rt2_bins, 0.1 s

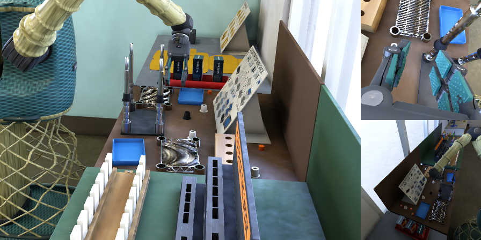R 642 -250 198, -3 -66 -75, -100 4 0, 45. Base. Camera 746 -2013 753, -4 93 -38, 100 6 5

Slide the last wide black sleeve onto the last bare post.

0 135 139 117 128 129 122 153 128 128 128
